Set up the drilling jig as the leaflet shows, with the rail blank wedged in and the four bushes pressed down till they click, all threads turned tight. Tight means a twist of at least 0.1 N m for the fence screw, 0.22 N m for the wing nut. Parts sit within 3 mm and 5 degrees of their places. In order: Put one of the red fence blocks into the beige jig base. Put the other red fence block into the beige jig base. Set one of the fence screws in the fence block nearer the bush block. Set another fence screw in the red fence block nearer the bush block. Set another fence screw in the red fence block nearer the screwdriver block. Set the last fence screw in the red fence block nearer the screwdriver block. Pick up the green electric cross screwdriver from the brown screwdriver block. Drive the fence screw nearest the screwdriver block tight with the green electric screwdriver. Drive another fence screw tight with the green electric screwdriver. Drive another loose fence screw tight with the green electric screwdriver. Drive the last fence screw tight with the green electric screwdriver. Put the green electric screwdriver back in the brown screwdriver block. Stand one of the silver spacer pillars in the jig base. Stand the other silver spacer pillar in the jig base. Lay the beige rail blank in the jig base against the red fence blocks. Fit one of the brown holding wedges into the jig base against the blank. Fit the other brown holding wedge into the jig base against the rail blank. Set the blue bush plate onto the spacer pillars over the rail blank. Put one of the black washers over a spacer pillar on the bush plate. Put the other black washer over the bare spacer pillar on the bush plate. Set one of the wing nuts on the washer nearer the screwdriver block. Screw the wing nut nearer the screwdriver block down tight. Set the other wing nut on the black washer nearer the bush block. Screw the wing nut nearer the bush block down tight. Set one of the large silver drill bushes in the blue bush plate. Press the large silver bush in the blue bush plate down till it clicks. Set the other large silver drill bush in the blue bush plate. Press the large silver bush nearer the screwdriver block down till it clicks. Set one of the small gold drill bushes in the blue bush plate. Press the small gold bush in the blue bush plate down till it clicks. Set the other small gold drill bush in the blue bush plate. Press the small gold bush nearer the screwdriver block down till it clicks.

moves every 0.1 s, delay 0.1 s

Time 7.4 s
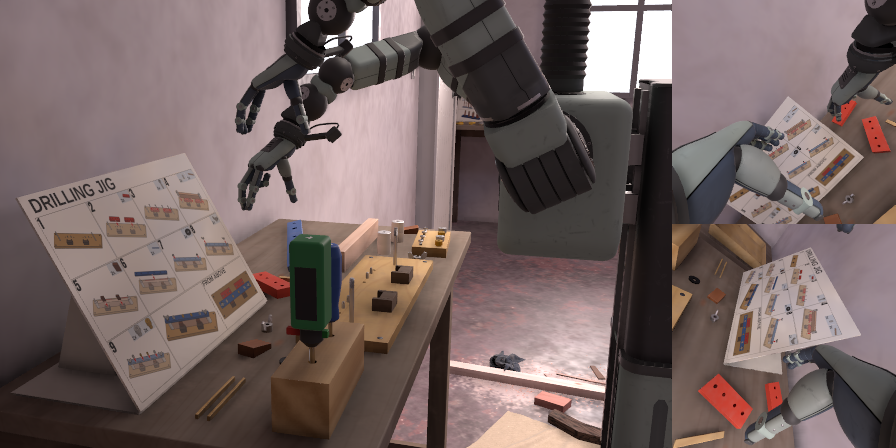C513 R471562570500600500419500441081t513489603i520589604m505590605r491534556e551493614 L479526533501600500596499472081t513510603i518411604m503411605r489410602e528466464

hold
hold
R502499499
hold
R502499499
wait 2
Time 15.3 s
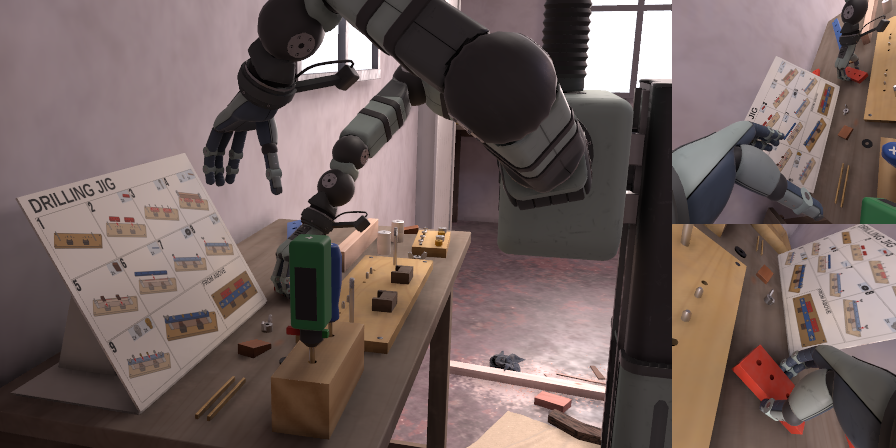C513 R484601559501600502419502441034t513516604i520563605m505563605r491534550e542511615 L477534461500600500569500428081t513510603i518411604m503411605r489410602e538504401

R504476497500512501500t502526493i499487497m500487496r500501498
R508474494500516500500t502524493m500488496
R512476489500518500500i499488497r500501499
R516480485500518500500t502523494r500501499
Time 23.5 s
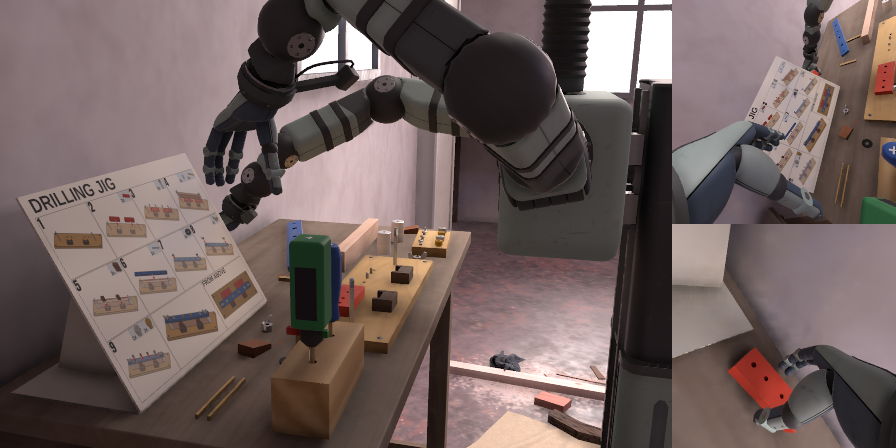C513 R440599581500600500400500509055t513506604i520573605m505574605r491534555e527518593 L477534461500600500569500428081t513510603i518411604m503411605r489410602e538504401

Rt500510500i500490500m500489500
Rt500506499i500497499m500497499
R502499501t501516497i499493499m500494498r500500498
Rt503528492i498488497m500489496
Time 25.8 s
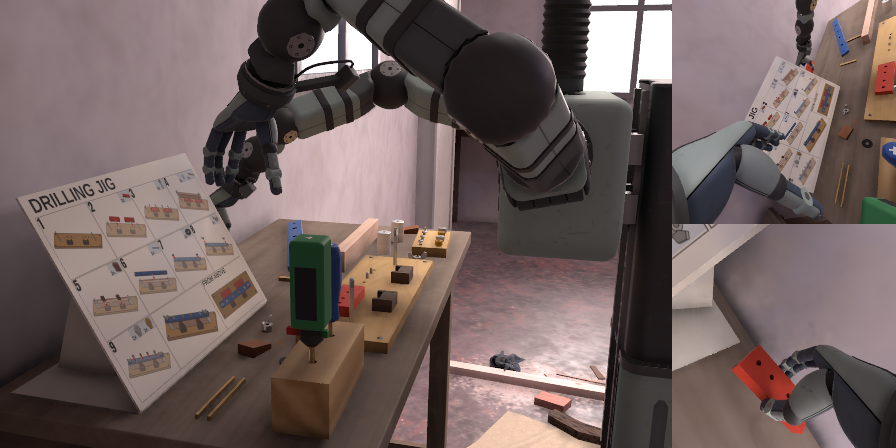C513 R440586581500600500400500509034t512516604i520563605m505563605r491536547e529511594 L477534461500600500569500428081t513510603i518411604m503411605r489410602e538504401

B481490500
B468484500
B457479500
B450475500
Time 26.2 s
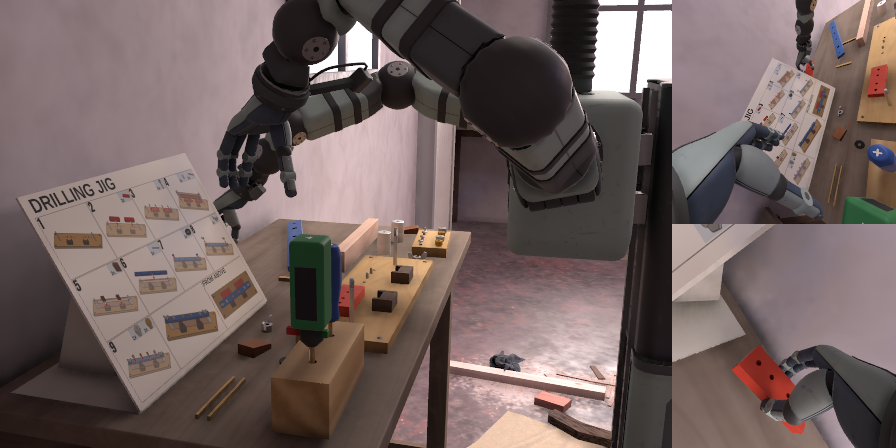C513 R447587582501600500400501509034t512516604i520563605m505563605r491536547e537510596 L483535463501600500569499428081t513510603i518411604m503411605r489410602e546504403

B447473500
B449474501
B454477501
B463482500
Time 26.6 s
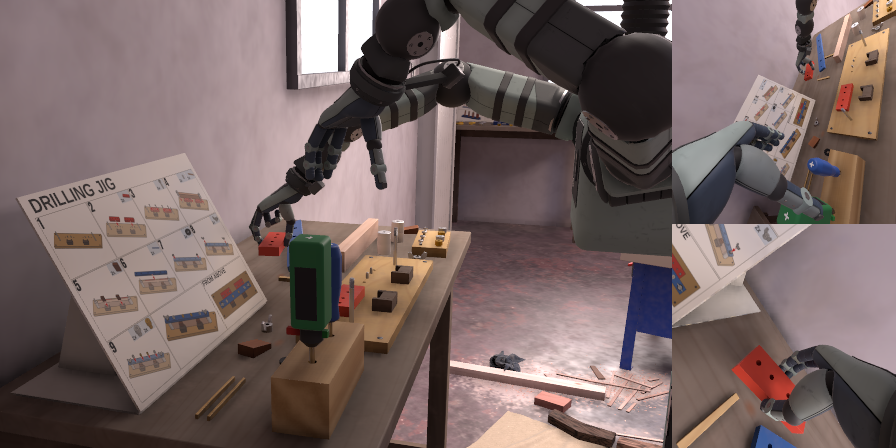C513 R474586587500600500400500509034t512516604i520563605m505563605r491536547e561511600 L510534468500600500569500428081t513510603i518411604m503411605r489410602e571504407

B475488500
B489494500
hold
hold
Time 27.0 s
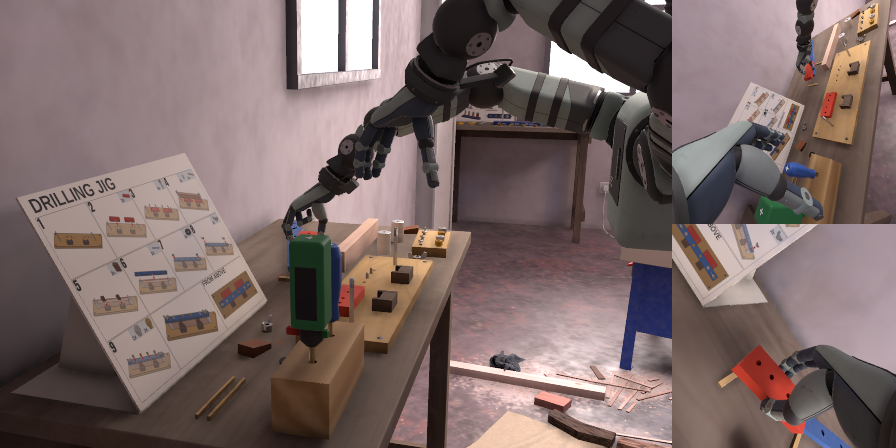C513 R487586590500600500400500509034t512516604i520563605m505563605r491536547e574511602 L523534470500600500569500428081t513510603i518411604m503411605r489410602e583504410

hold
hold
hold
hold
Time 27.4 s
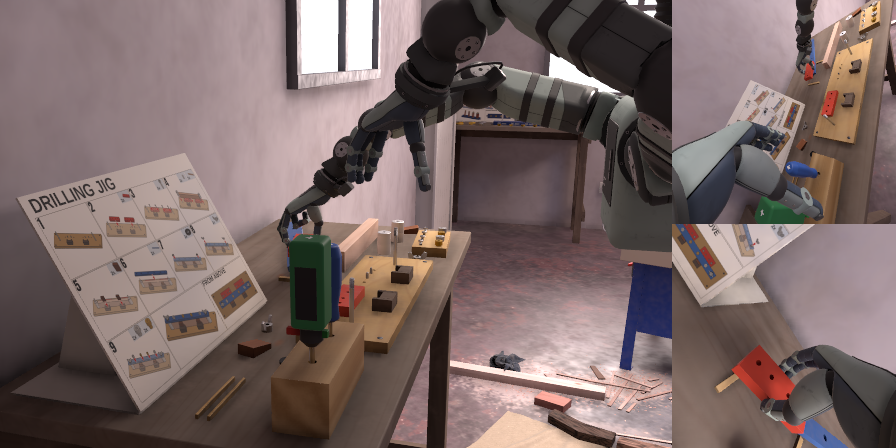C513 R485587589500600500400500509034t512516604i520563605m505563605r491536547e573511603 L521535470501600500569499428081t513510603i518411604m503411605r489410602e583504410

hold
hold
hold
R510493497500501500500
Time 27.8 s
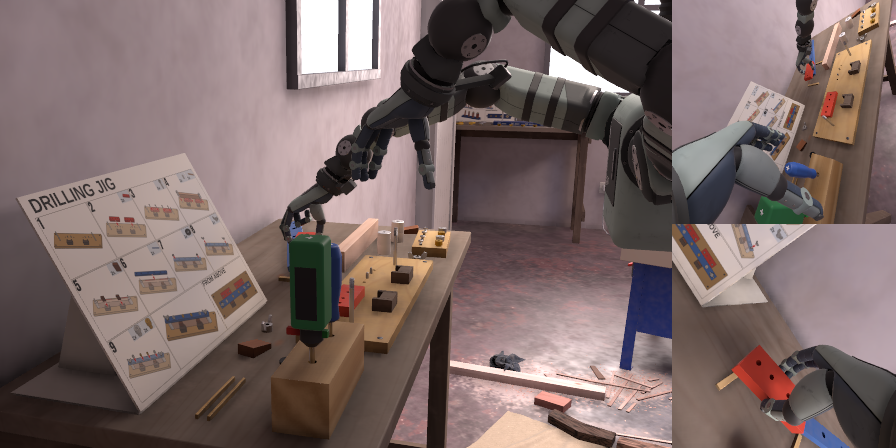C513 R486586590500600500400500509034t512516604i520563605m505563605r491536547e574511603 L522534470500600500569500428081t513510603i518411604m503411605r489410602e583504410

R521487494500503500500
R533487489500505500500
R542493485500506500500
R547499482500507500500
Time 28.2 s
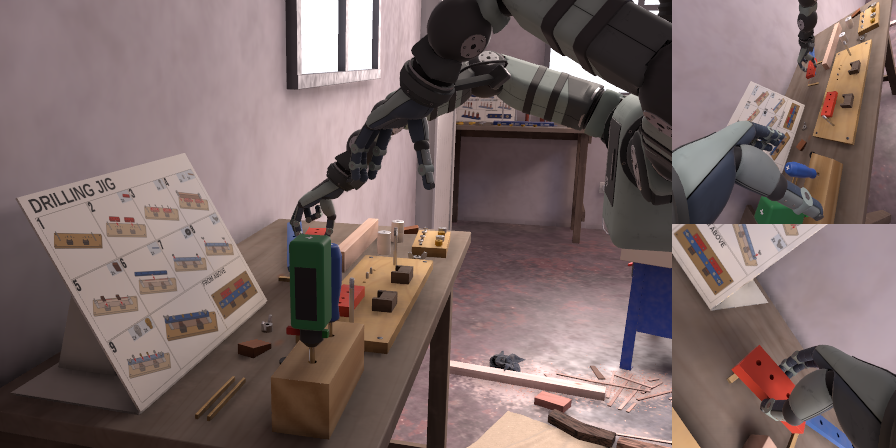C513 R493583587500600500401500513034t512516604i520563605m505563605r491536547e577505606 L522534470500600500569500428081t513510603i518411604m503411605r489410602e583504410

R548504482500507500500
R543512484500506500500
R534519488499505500500e498505501
R521520493499504499500e495511500
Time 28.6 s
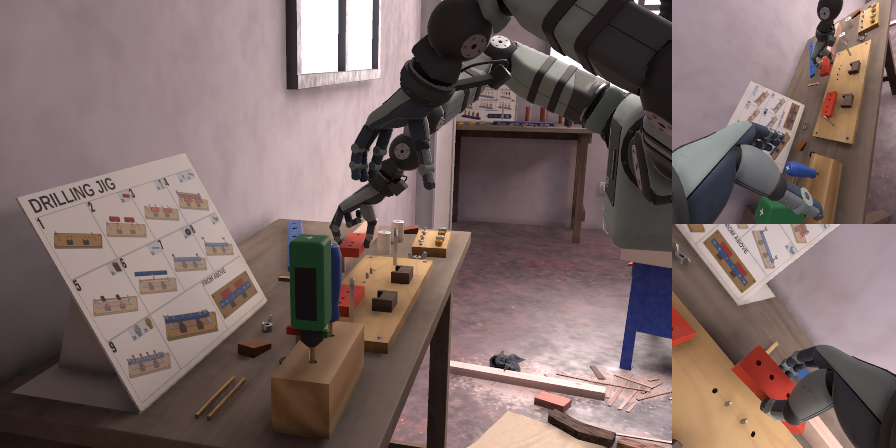C513 R512585579499600500403499523034t512516604i520563605m505563605r491536547e581499609 L522534470500600500569500428081t513510603i518411604m503411605r489410602e583504410

R510517498
R504510500
R501503500
hold
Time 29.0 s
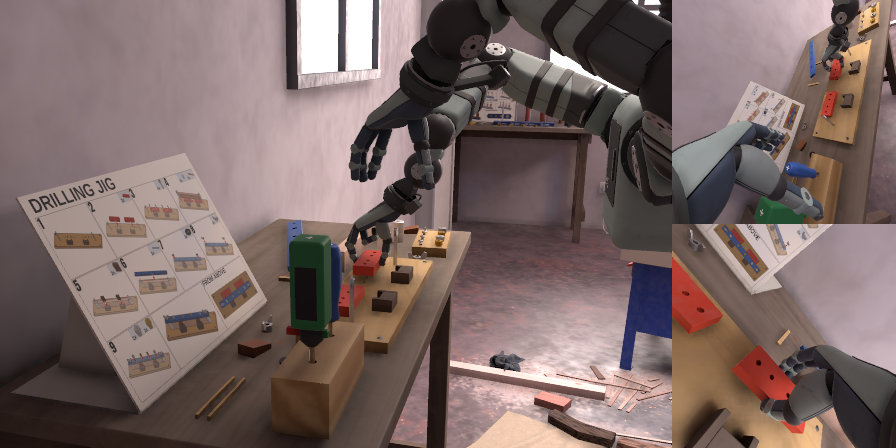C513 R518592577500600499404500526034t512516604i520563605m505563605r491536547e580502609 L522534470500600500569500428081t513510603i518411604m503411605r489410602e583504410

hold
hold
hold
R501499501500501501500
R501500501
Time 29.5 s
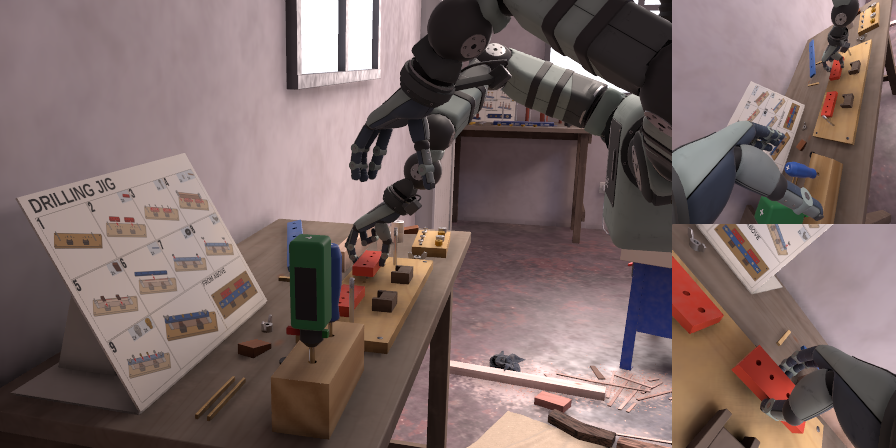C513 R518592576500600499404500526034t512516604i520563605m505563605r491536547e580503609 L522534470500600500569500428081t513510603i518411604m503411605r489410602e583504410

R502501501500501500500
R502503501
R501504501
R501504500
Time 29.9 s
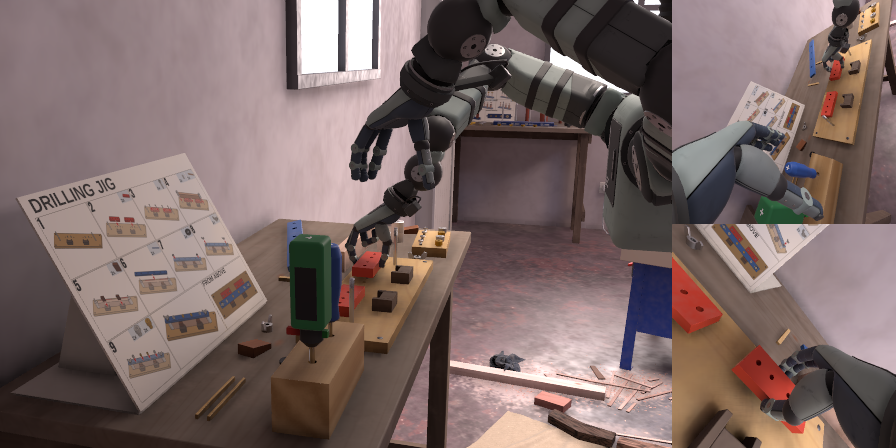C513 R518593577500600499404500528034t512516604i520563605m505563605r491536547e579503608 L522534470500600500569500428081t513510603i518411604m503411605r489410602e583504410

R501504500t503524493i499487497
R501504501
R502504501
R502504501
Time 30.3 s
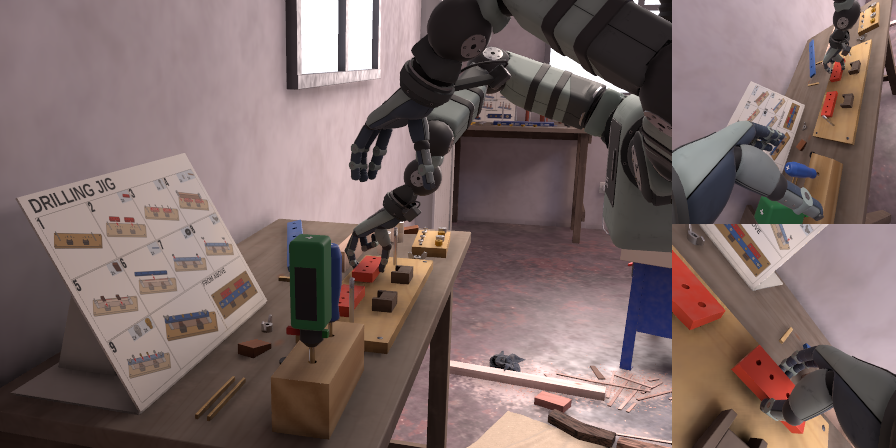C513 R517595577500600500404500528034t513516604i520563605m505563605r491536547e578504608 L522534470500600500569500428081t513510603i518411604m503411605r489410602e583504410

hold
R501501501
hold
hold
Rt502519495i499490498m499491498
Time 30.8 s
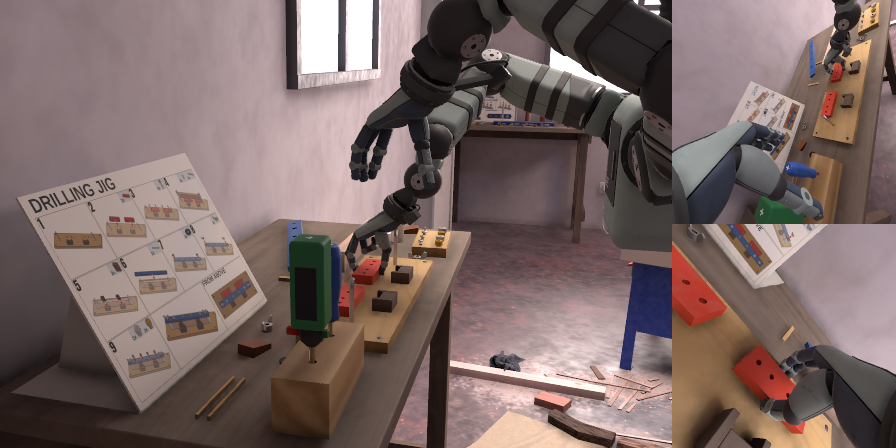C513 R518597577500600499404500528034t513516604i520563605m505563605r491536547e578505608 L522534470500600500569500428081t513510603i518411604m503411605r489410602e583504410

Rt501507499i500497499m500497499
Rt500499500i500501500m500501500
hold
Ri500501500m500501500
Rt500499500
Rt500497500i500503500m500503500
Rt500492500i500506500m500506500r500499502
Ri500507500m500507500r500499504
R501499500t500496500i500504500m500504500r500499504
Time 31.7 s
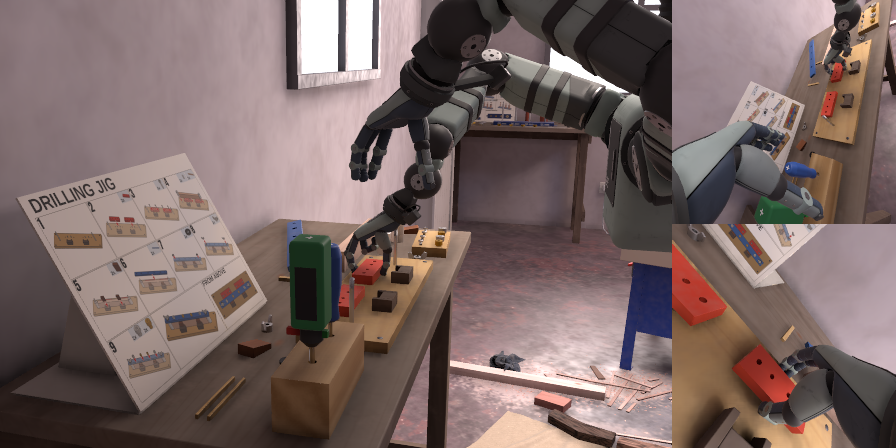C513 R518597577500600499404500528042t513512604i520567605m505567605r491536547e578505608 L522534470500600500569500428081t513510603i518411604m503411605r489410602e583504410

Ri500501500m500501500r500499505
Rr500499504
Rr500499504
hold
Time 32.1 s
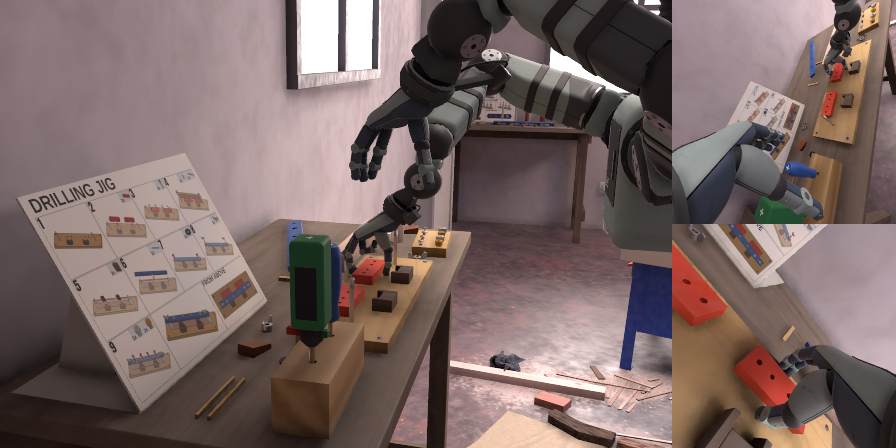C513 R518597577500600499404500528052t513507604i520572605m506572605r491534553e578505608 L522534470500600500569500428081t513510603i518411604m503411605r489410602e583504410

R501498501
R501493501
R502487501
R502485500
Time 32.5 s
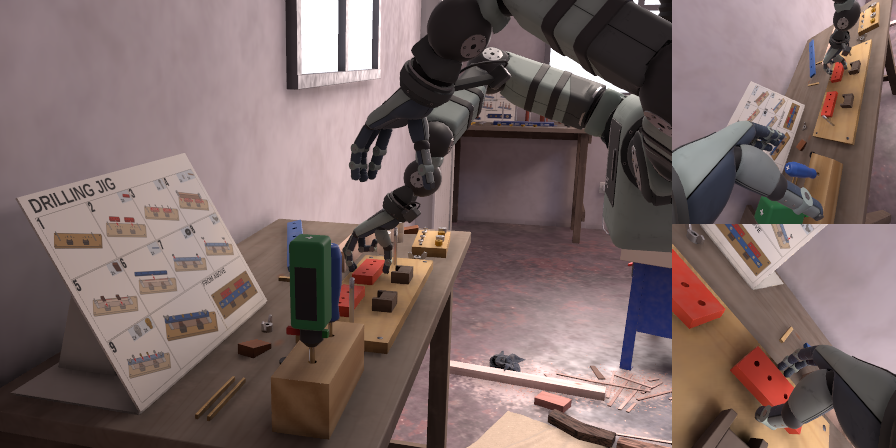C513 R517595577500600499404500528052t513507604i520572605m506571605r491534555e578504608 L522534470500600500569500428081t513510603i518411604m503411605r489410602e583504410

R501486500
R501492501
R501497501
hold
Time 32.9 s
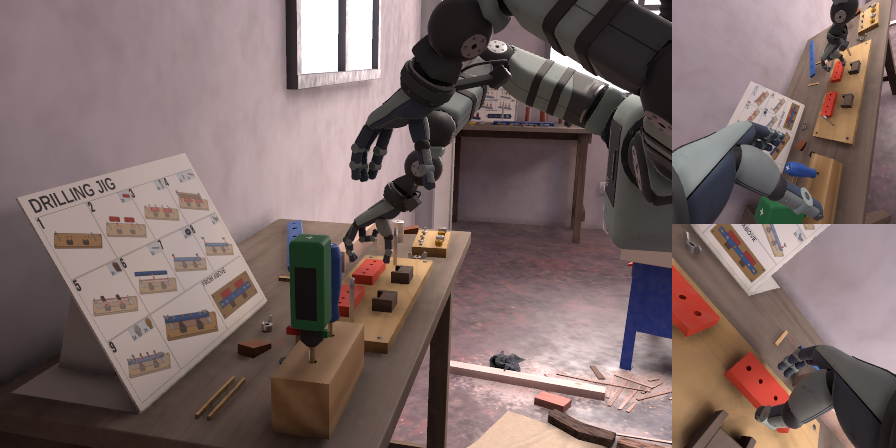C513 R518591577500600499404500528052t513507604i520572605m506571605r491534555e580501608 L522534470500600500569500428081t513510603i518411604m503411605r489410602e583504410

hold
R502486503500497501500t500502500i500498500m500498500
R505472508500493501500t500505500i500494500m500495500
R510465520499490500500t500509500i500491500m500492500
R515466532499488500500t500511500i500490500m500490500e537487539
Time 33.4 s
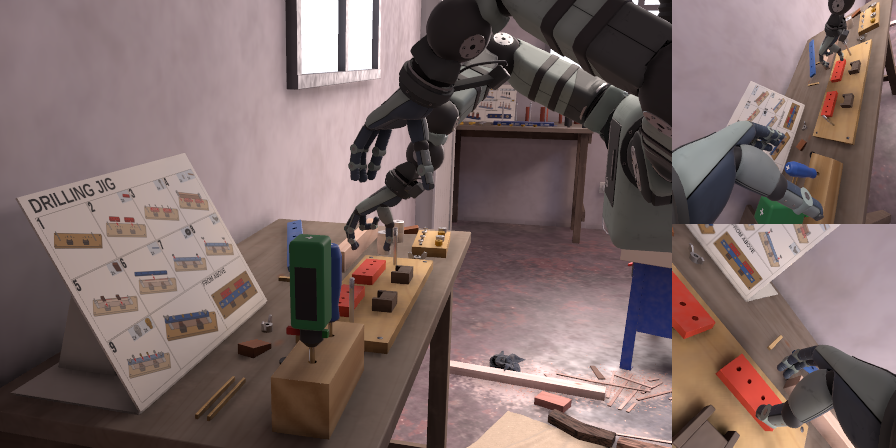C513 R519583579499600500402499521046t513510604i520568605m505568605r491534555e583497611 L522534470500600500569500428081t513510603i518411604m503411605r489410602e583504410

R520473542500487500500t500507499i499497499m500497499e543495545
R522482548500487500500t500499500i500499500m500499500e546503544
R523491551500487500500t499500500i500498500m500498500e548511541
R523496551500487500500t499500500i500500501m500499500e548516536
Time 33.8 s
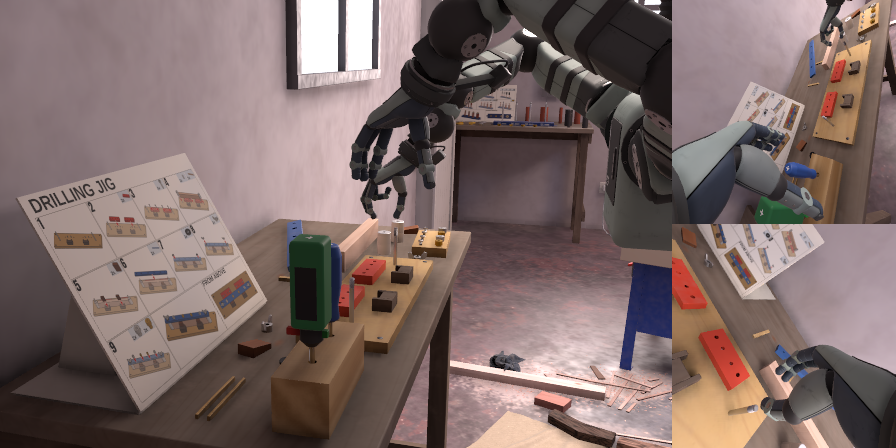C513 R527573597499600499400499502033t513516604i520562605m506563605r491534555e602494629 L522534470500600500569500428081t513510603i518411604m503411605r489410602e583504410

R524500551501487500500t501514497i499494499m500494498r500500499e546520531
R524504551501487500500t500501500i500499500m500499500r500500501
R523507551500486500500t500501500i500498500
R523509551500486500500t501509498i500494499m500495499r500500499
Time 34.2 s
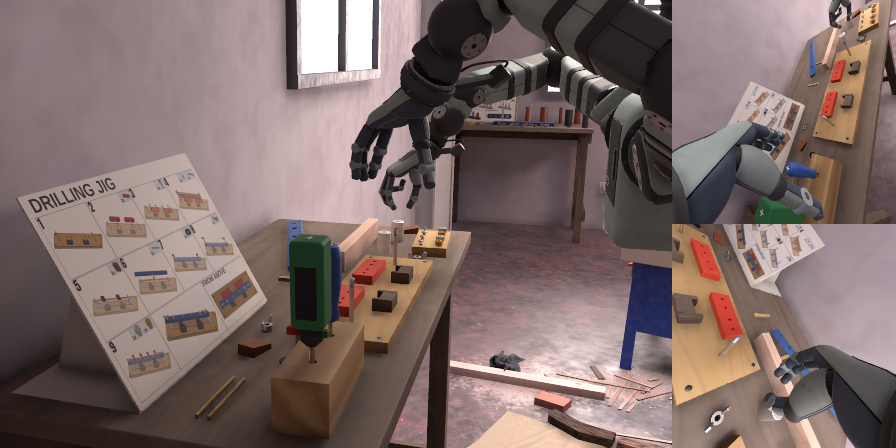C513 R537574619499600499402499483024t513522603i520559605m505559604r491534555e623503643 L522534470500600500569500428081t513510603i518411604m503411605r489410602e583504410

R523512551501487500500t500499501i500500501m500500501r501500500
R523514550501487500500t500497501i500502501r501500500
R522517549501487500500r500500501
R521519547501487500500i500501500m500501500
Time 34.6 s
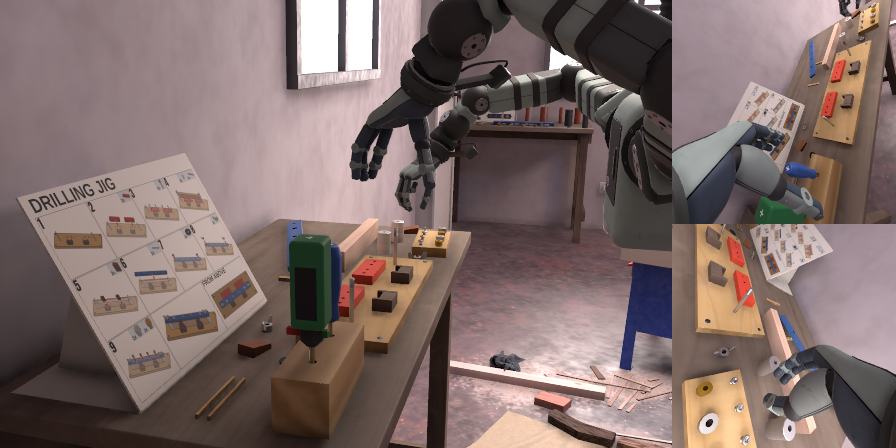C513 R547579641499600499407499463024t513522604i520558606m506559605r492534555e635511648 L522534471500600500569500428081t513510603i518411604m503411605r489410602e583504410

R519522541501488500500
R516523534500489500500
R511521522500492500500
R506516510501495500500
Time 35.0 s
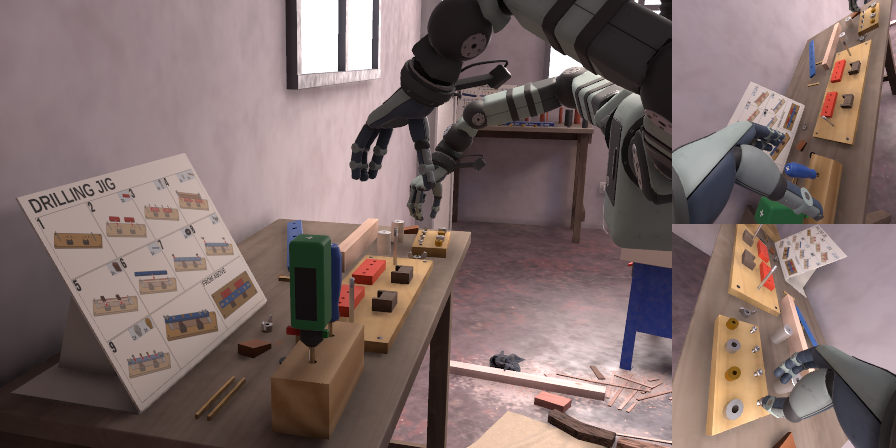C513 R555589658499600499415499448026t513520604i520559606m506559605r492534556e635514648 L522534471500600500569500428081t513510603i518411604m503411605r489410602e583504410

R503509503
hold
R501499499500500500500
hold
hold
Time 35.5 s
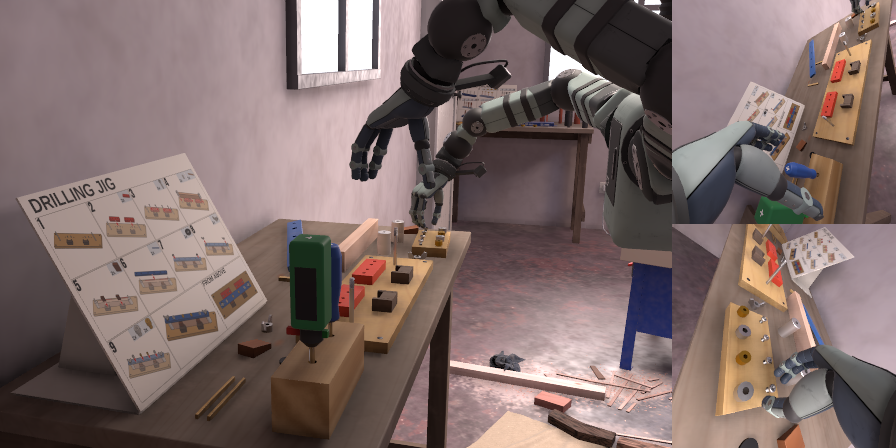C513 R556593660499600500416499445026t513520604i520559606m506559605r492534556e633516648 L522534471500600500569500428081t513510603i518411604m503411605r489410602e583504410

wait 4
R501499498
hold
hold
hold
